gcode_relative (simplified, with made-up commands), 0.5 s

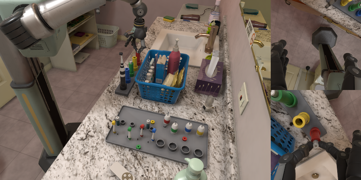R 512 108 124, -3 3 -100, -60 80 5, 9, tips 0 -14 144, 23 87 141, 0 12 146, -23 78 145. L 301 207 345, 0 0 -100, 0 -100 0, 126, tips 0 76 145, 23 -74 147, 0 -74 147, -23 -74 147. Base. Camera 432 -914 670, 5 76 -64, 100 -6 0

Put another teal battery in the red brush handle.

T1 G91 G1 X-0.3 Y-1.5 Z-0.5 A0.0 B0.0 C0.0 S0.0
T1 M100 (middle) 0.0 0.9 1.0
